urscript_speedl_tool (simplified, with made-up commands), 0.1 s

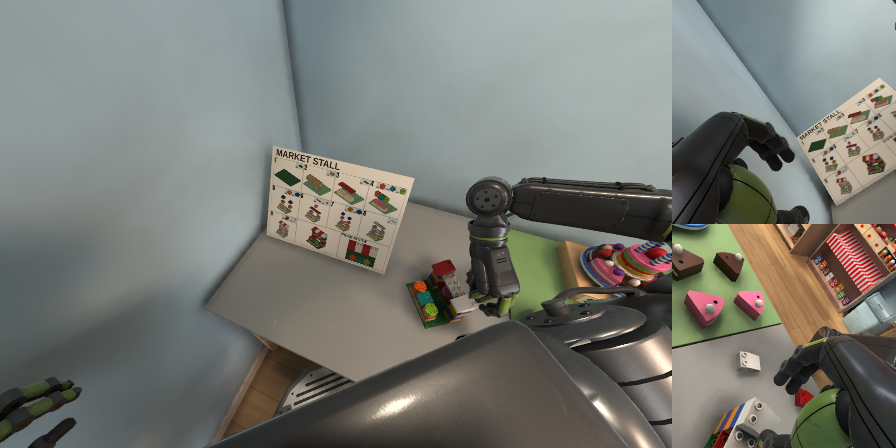R 313 474 194, 0 100 -1, 22 -1 -98, 43, tips 15 18 124, 24 76 125, 7 75 125, -10 41 60, -22 40 54. L -344 365 -5, 33 64 69, -29 77 -57, 42, tips 15 -18 124, 24 -76 126, 6 -75 125, -10 -40 66, -21 -39 59. Base. Head -19 51. Camera 636, 0 77 63, 100 0 0

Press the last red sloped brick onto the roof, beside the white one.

right: speedl(in_tool([0.003, -0.003, -0.006, 0.00, 0.00, 0.00]), a=5)
right: rq_move(144)
right: set_thumb([0.000, 0.000, 0.000])
right: set_index([0.000, 0.004, 0.010])
right: set_middle([0.002, 0.005, 0.011])
right: set_ring([0.000, 0.000, 0.000])
right: set_little([0.001, 0.008, 0.010])
left: speedl(in_tool([0.000, 0.000, 0.000, 0.00, 0.00, 0.00]), a=5)
left: rq_move(142)
left: set_thumb([0.000, 0.000, 0.000])
left: set_index([0.000, 0.000, 0.000])
left: set_middle([0.000, 0.000, 0.000])
left: set_ring([0.000, 0.000, 0.000])
left: set_little([0.000, 0.000, 0.000])
set_base([0.000, 0.000, 0.00])
set_head([0.00, 0.00])
